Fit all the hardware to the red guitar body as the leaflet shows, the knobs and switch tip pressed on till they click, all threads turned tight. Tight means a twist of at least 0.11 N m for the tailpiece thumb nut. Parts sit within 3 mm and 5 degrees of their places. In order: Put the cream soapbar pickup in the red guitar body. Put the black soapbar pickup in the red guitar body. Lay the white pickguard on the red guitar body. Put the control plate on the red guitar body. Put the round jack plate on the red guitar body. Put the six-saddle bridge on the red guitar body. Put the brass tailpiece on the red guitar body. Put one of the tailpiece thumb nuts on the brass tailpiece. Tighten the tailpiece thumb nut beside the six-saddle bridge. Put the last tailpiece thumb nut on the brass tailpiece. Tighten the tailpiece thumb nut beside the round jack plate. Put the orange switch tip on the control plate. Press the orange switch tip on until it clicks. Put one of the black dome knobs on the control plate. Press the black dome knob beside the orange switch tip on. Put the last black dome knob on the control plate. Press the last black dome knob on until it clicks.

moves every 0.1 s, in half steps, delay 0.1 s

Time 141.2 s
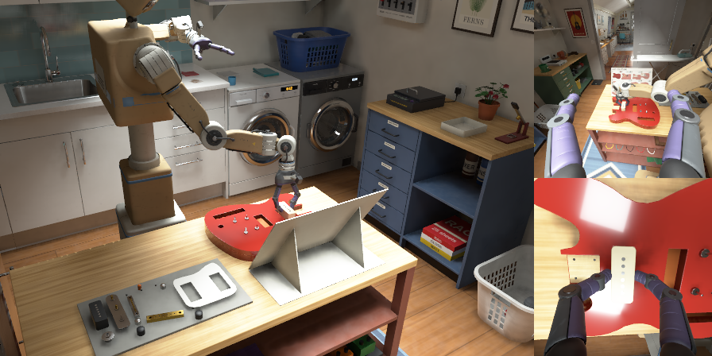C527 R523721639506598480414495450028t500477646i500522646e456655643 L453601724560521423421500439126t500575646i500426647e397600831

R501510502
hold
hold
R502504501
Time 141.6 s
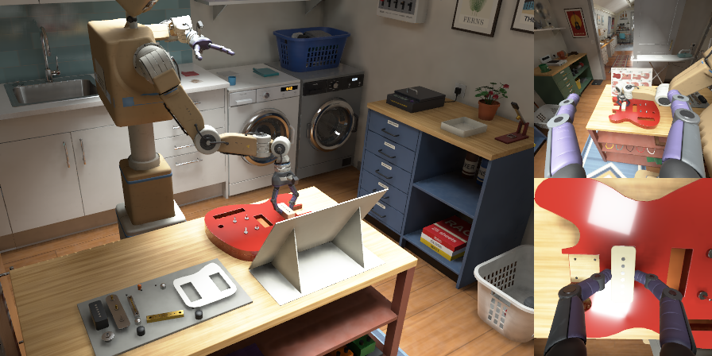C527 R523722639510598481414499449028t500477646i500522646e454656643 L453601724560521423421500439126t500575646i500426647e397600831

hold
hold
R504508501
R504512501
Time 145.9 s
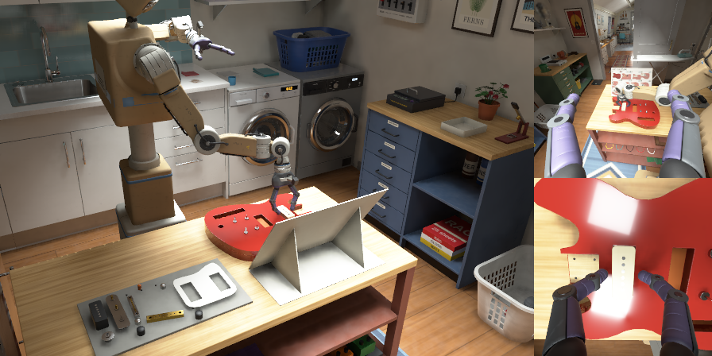C527 R523721639510598481414499449044t500469646i500530646e454657643 L453601724560521423421500439126t500575646i500426647e397600831

R487458479
R469464455493502498500
R453472429490502495500
R437484411488502493500
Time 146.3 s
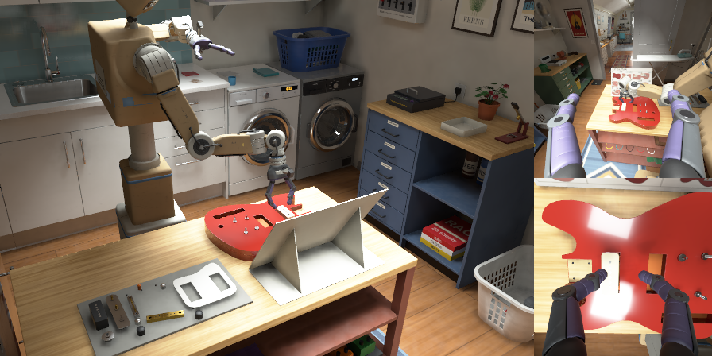C527 R518712631513597477413500450045t500469646i500531646e449659636 L453601724560521423421500439126t500575646i500426647e397600831

R428494401486502494500
R422500396486502494500
R423502400488502495500
R422502403491502497500
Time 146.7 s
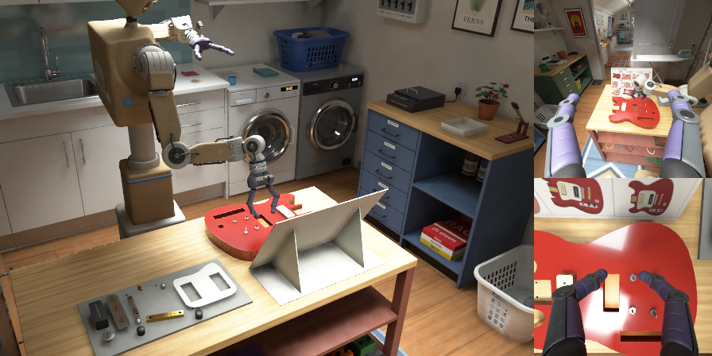C527 R501710610518593469413500451045t500469646i500531646e431661621 L453601724560521423421500439126t500575646i500426647e397600831

R420500403491502497500 L504504505
R418500404
R416502402493502498500
R414502405493502498500
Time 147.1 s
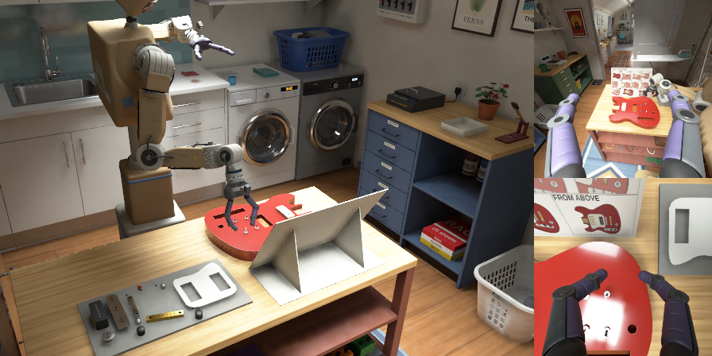C527 R484710589520592465413501451045t500469646i500531646e412662620 L453601724560521423421500439126t500575646i500426647e397601831

R412500406
R409502409
R407506416e568510578
R403508415499500504500e586502536
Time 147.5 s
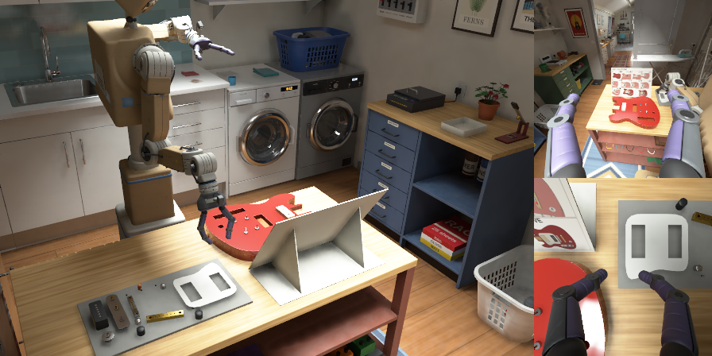C527 R464709567521591463412501452046t500469646i500531646e411666640 L453602724560521423421500438126t500575646i500426647e397601831

R404508421502500506500
R404506421506502505500
R407506422507502504500
R406504420508500506500
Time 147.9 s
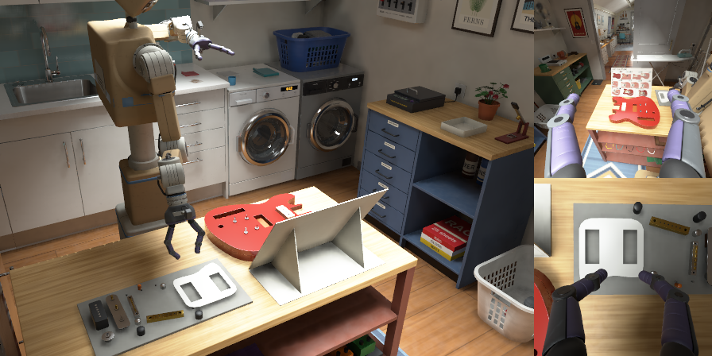C527 R439710547519592466412500452046t500469646i500531646e428665635 L453601724560521423421500439126t500575646i500426647e397600831

R406502420511498507500
R404500421511498507500
R408500426511500507500
R414498432511500509500
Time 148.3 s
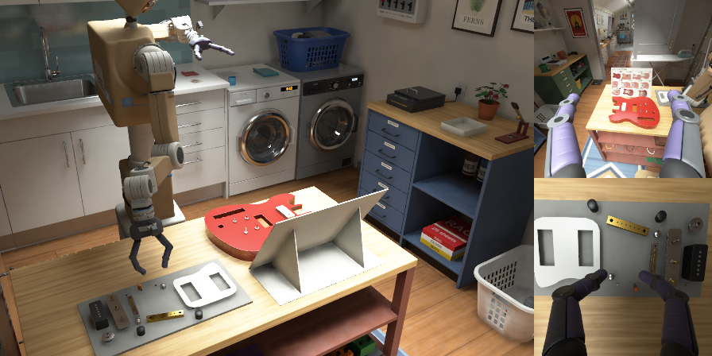C527 R418710530515596474413500451046t500469646i500531646e422659613 L453601724560521423421500439126t500575646i500426647e397601831

R424500444511500509500
R438502456509500508500
R455502470506500506500
R478500488503500503500
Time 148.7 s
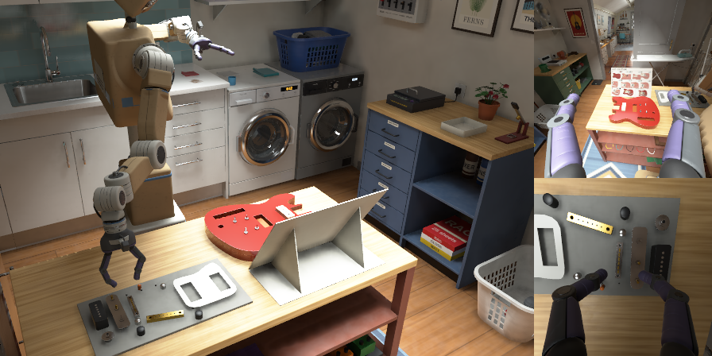C527 R405711520511598481413500450046t500469646i500531646e414651600 L453601724560521423421500439126t500575646i500426647e397601831

hold
hold
hold
B499500500
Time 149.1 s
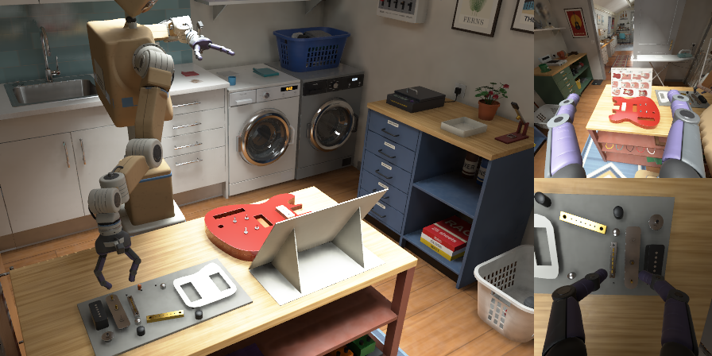C527 R403711518510598482413500450046t500469646i500531646e412649597 L454602724560521423421500438126t500575646i500426647e396601831

B490498500
B476495500
B465492500
B462491500
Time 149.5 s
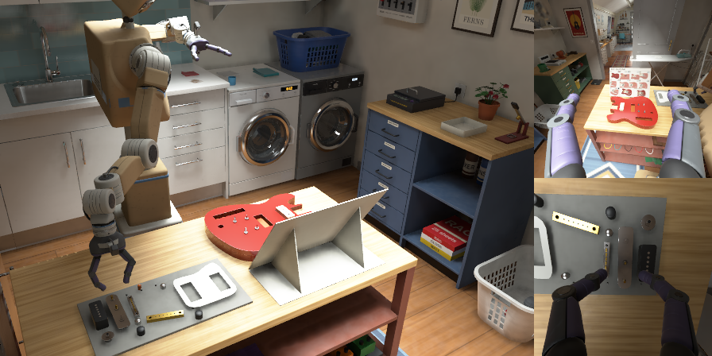C527 R398710515510598482413500450046t500469646i500531646e408649594 L449602720560521423421500439126t500575646i500426647e393600828

B470493500
B484497500
hold
R501492510
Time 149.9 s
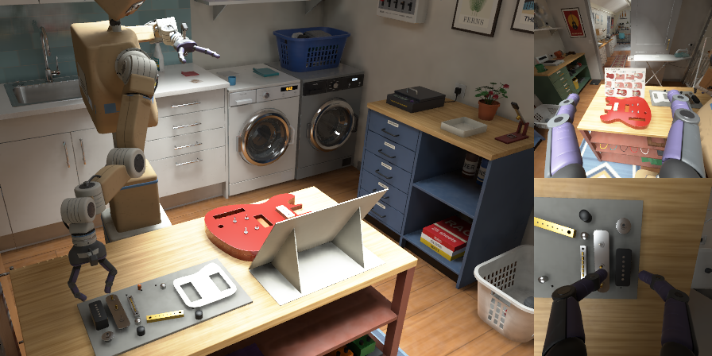C527 R389711508510598482413500450046t500469646i500531646e398650588 L439602714561521423421500438126t500575646i500426647e380601822

hold
hold
hold
hold
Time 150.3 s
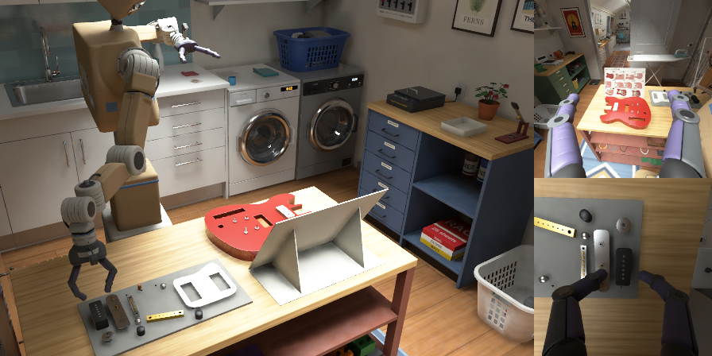C527 R389711508510598482413500450046t500469646i500531646e397649586 L440602713560521423421500439126t500575646i500426647e381600821

R500496506
hold
hold
R502496506
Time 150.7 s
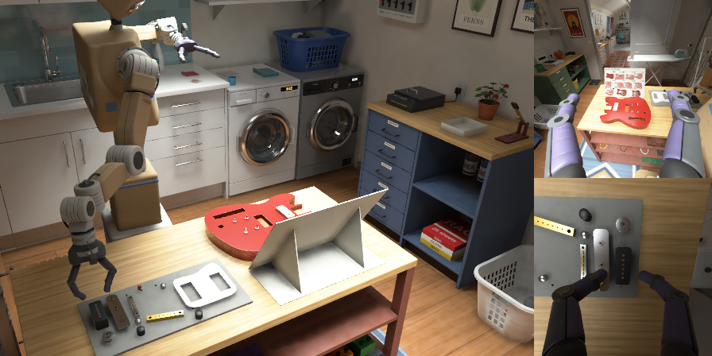C527 R389711508510598482413500450046t500469646i500531646e397649586 L440602713560521423421500439126t500575646i500426647e381600822

hold
hold
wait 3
R500492508
R500490508
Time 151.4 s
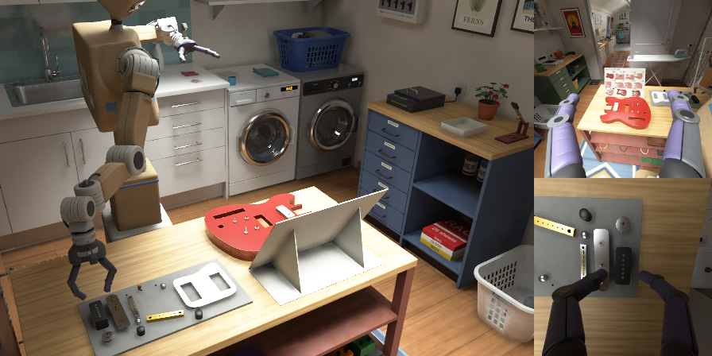C527 R389711508510598482413500450046t500469646i500531646e397649587 L440602713560521423421500439126t500575646i500426647e381600822

R500490508
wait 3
R501496504
hold
hold
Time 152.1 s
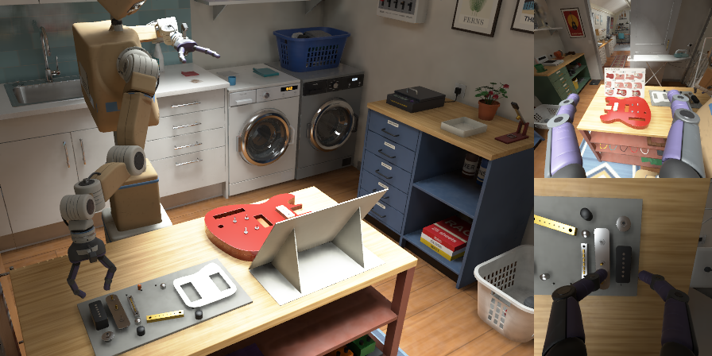C527 R389710508510598482413500450046t500469646i500531646e397649587 L440602713560521423421500439126t500575646i500426647e381600822

R501516504
R501536504
R499546504
R500542506
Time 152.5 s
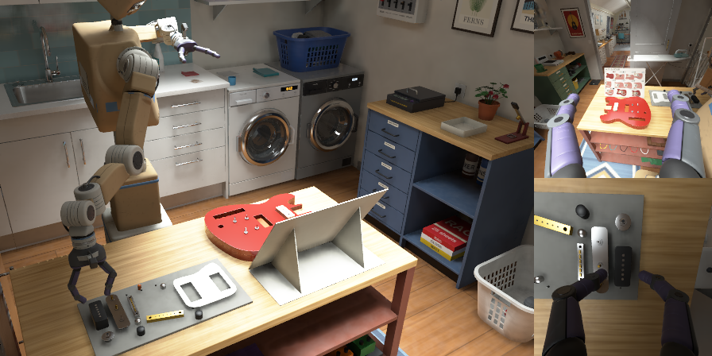C527 R389716508510598483413500450046t500469646i500531646e396649586 L440602713560521423421500439126t500575646i500426647e381600822

R500538506
R502536508
R502530508
R502522508
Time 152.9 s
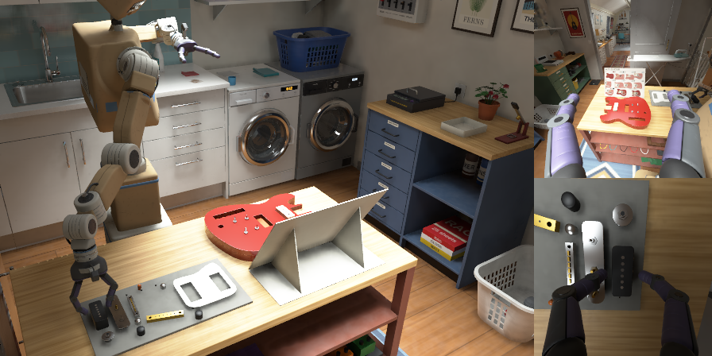C527 R388725508510598483413500450046t500469646i500531646e395646584 L440602713560521423421500439126t500575646i500426647e381600822

R502510508
hold
hold
hold
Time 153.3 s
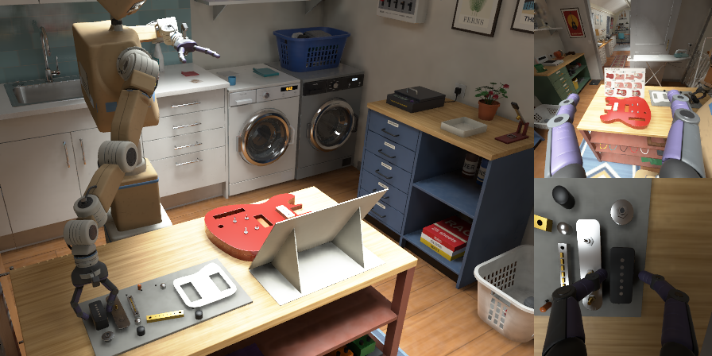C527 R388729507510598482413500450046t500469646i500531646e393643581 L440602713560521423421500439126t500575646i500426647e381600822

R502492512
hold
R502490512
R502490514
hold
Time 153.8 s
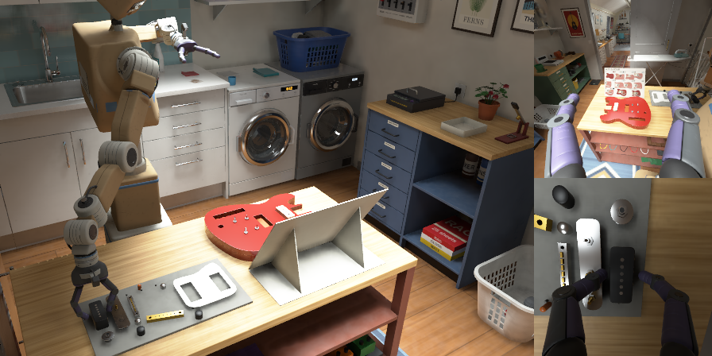C527 R388728508510598482413500450046t500469646i500531646e394644582 L440602713560521423421500439126t500575646i500426647e381600822

R504492511
hold
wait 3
R501492510
R502490512
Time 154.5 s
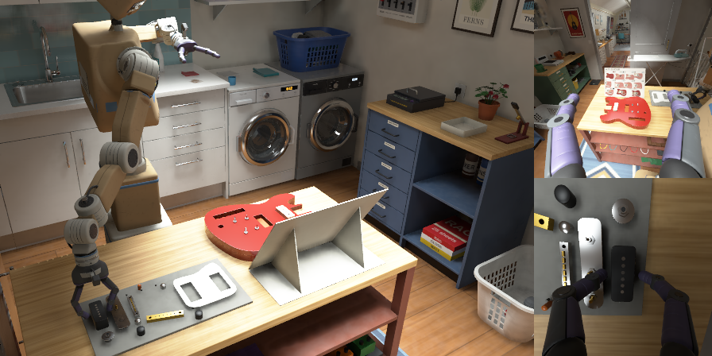C527 R389728508510598482413500450046t500469646i500531646e394645582 L440602713560521423421500439126t500575646i500426647e381600822

hold
hold
hold
Rt500511500i500489500
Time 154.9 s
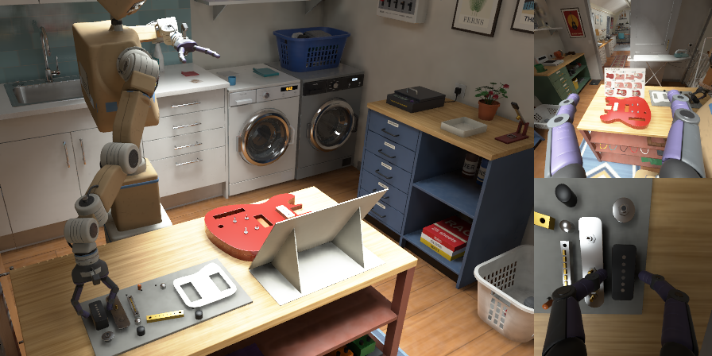C527 R388728508510598482413500450046t500469646i500531646e394646583 L440602713560521423421500439126t500575646i500426647e381600822

Rt500503499i500495499
Rt500503500i500497500
Rt500504500i500496500
Rt500503501
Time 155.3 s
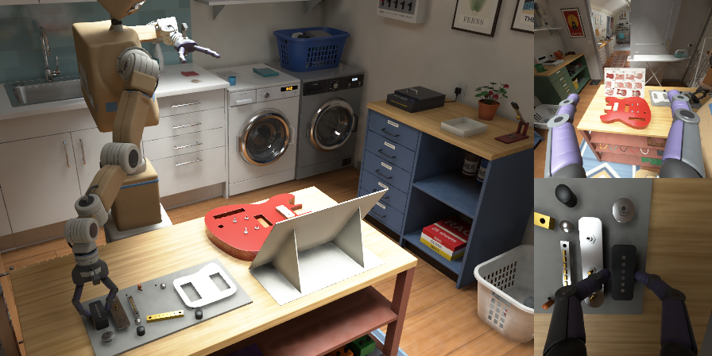C527 R388728508510598482413500450034t500475646i500525646e394645583 L440602713560521423421500439126t500575646i500426647e381600822

Rt500504500
Rt500503499i500496499
Rt500509497i500487496
Rt500514495i500479492
Rt500515495i500478492
Rt500515495i500478492
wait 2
R500484508
R500474508
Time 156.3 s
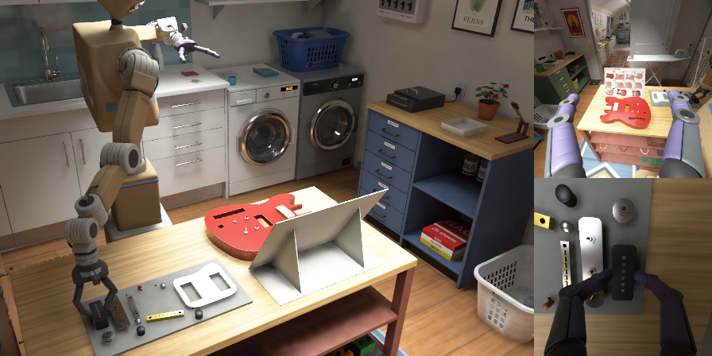C527 R388728508510598482413500450028t500478646i500523646e394645583 L440602713560521423421500439126t500575646i500426647e381600822

R502460508
R502450508
R502464508
hold
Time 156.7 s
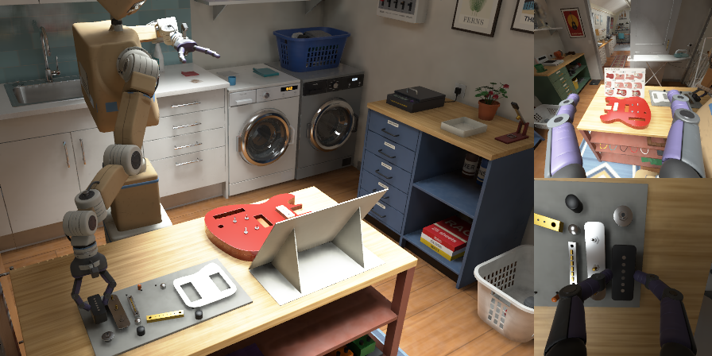C527 R388721509510598482413500450028t500478646i500523646e396648586 L440602713560521423421500439126t500575646i500426647e381600822

R502494506
hold
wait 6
R502496506
hold
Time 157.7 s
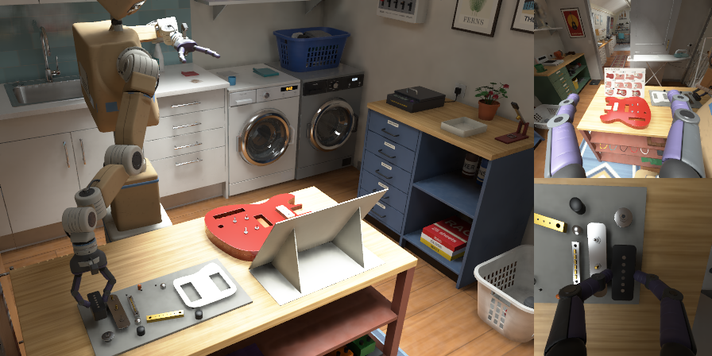C527 R388720509510598482413500450028t500478646i500523646e396649586 L440602713560521423421500439126t500575646i500426647e381600822

hold
hold
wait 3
R512472513
R530452522
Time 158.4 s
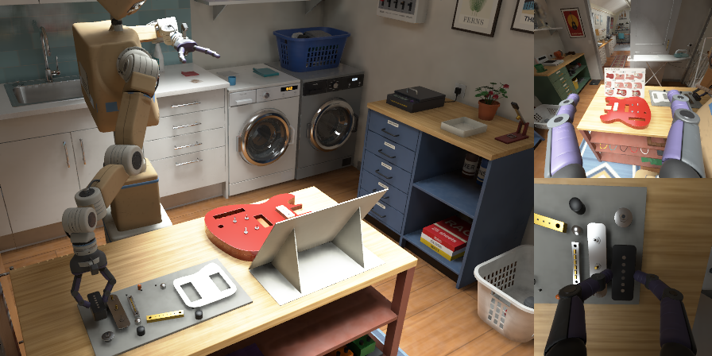C527 R389719509510598482413500450028t500478646i500523646e396648586 L440602713560521423421500439126t500575646i500426647e381600822

R558452541500504500500 L502500506
R585466558500506500500
R603480571500506500500
R611490581502506499500
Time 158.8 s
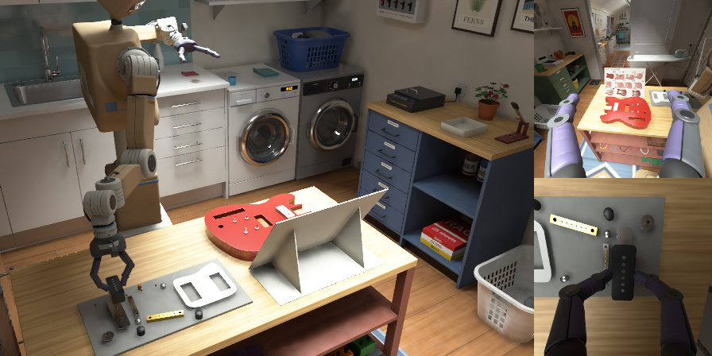C527 R403711517509598481412499453028t500478646i500523646e404656596 L440602713560521423421500438126t500575646i500426647e381600822

R615494588
R611496589501504498500
R609498590501504498500
R606498593
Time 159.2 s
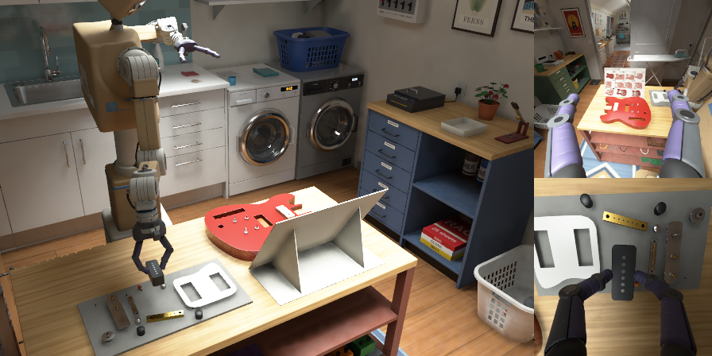C527 R427710535509598481410499456028t500478646i500523646e410663612 L440602713560521423421500439126t500575646i500426647e381600822

R603498596502502499500
R604498600
R601498603e495504516
R597500604e500502508
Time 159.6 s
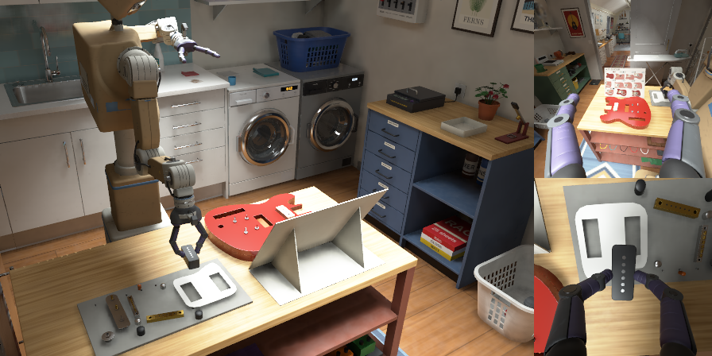C527 R449710555508598481409499458028t500478646i500523646e406666621 L440602713560521423421500439126t500575646i500426647e381600822

R595498607e506498498
R592498608e515496489
R591498612501498498500e528496487
R587500612502496499500e539496490
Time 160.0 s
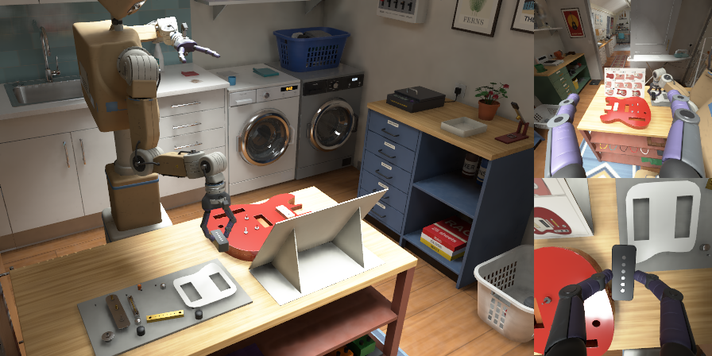C527 R469710577508598481409499457028t500478646i500523646e405665621 L440602713560521423421500439126t500575646i500426647e381600822

R583498615502494499500e551496495
R582498617e560494505
R578500618502494499500
R577502621502494499500
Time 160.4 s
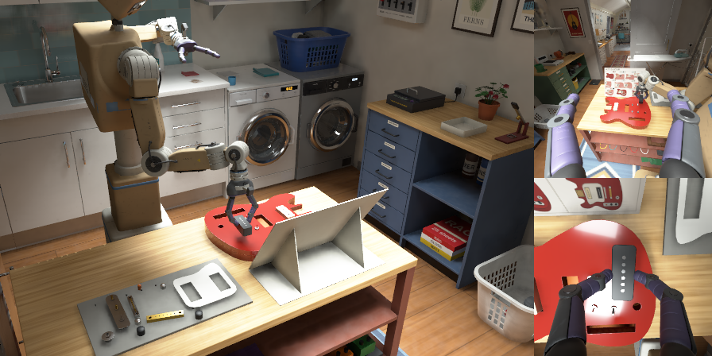C527 R487710601508598481411499455028t500478646i500523646e413664618 L440602713560521423421500439126t500575646i500426647e381600822

R566506612501494498500
R555512596501494498500
R539520574502494499500
R526526551
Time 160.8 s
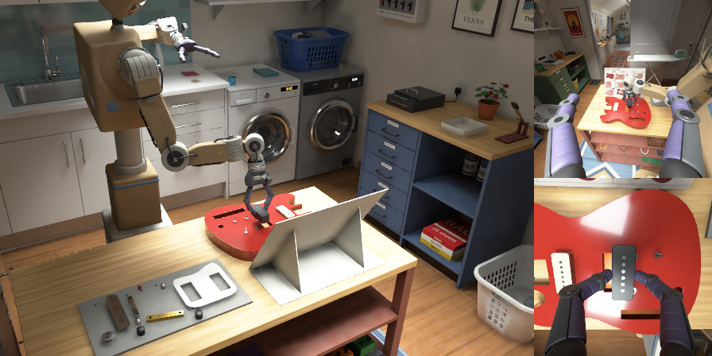C527 R501713624509598482413499450028t500478646i500523646e429661624 L440602713560521423421500439126t500575646i500426647e381600822

R513518528
R504506511
hold
hold
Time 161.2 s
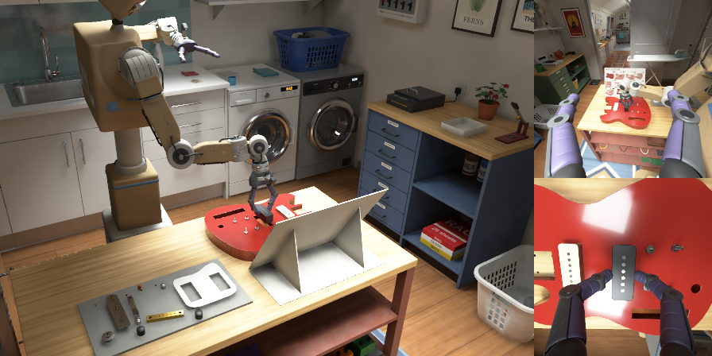C527 R503716627510598482413500450028t500478646i500523646e430661626 L440602713560521423421500439126t500575646i500426647e381600822

hold
hold
R501500502
R500502500
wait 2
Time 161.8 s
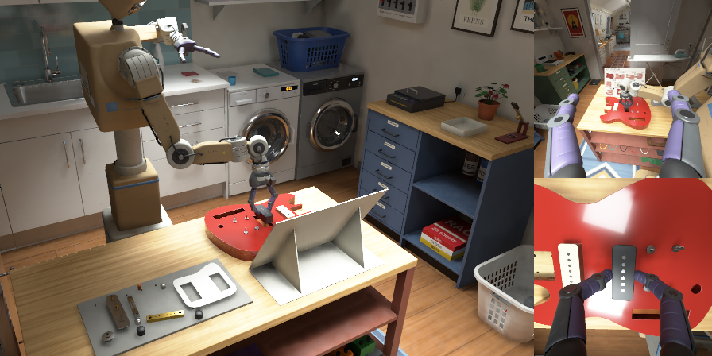C527 R503716627510598483414500450028t500478646i500523646e430661626 L440602713560521423421500439126t500575646i500426647e381600822

hold
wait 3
R497504503500500485500
R492510502500498473500
R492512502500498481500
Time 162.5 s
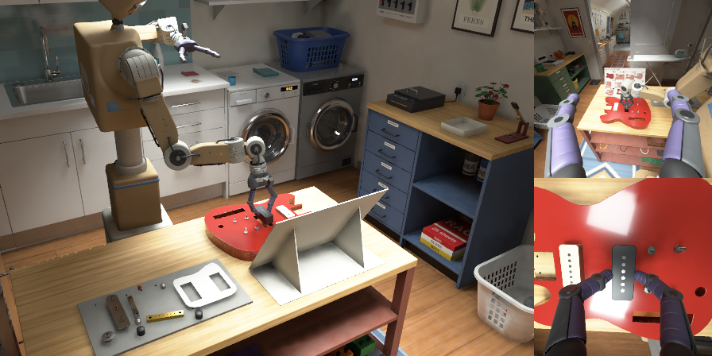C527 R502717627517597483414506450028t500478646i500523646e428662625 L440602713560521423421500439126t500575646i500426647e381600822

R497510503500500494500
R497508505
R497504505
R501502504498500507500
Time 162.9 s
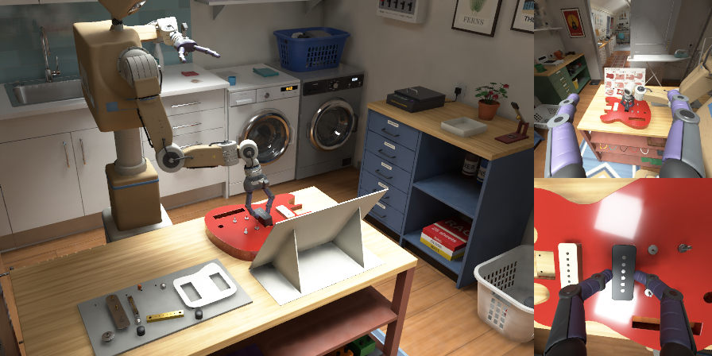C527 R501720627522596483415511449028t500478646i500523646e422663623 L440602713560521423421500439126t500575646i500426647e381600822

R506502505498500515500
R507504504497500518500
R506504505498500513500
R505500503498500507500
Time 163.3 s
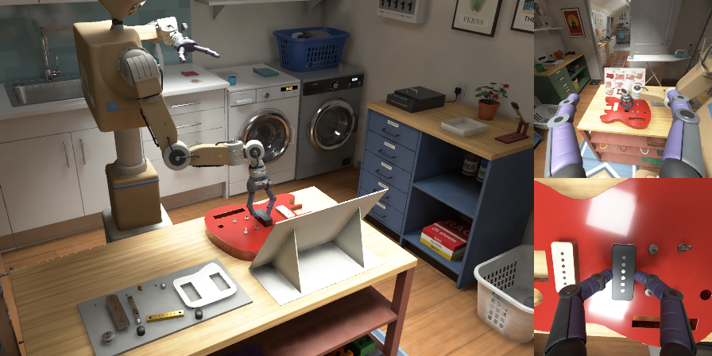C527 R502721627513597482414502449028t500478646i500522646e427662625 L440602713560521423421500439126t500575646i500426647e381600822

R503500503
hold
hold
R501498502
hold
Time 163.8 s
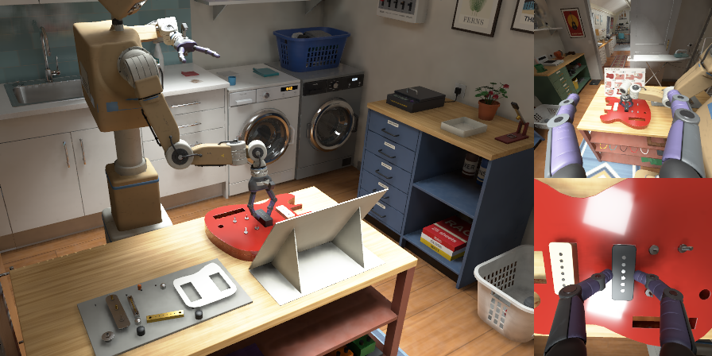C527 R502721627511598481414500449028t500478646i500522646e429661626 L440602713560521423421500439126t500575646i500426647e381600822

hold
R501504504
R501510504
R501512502
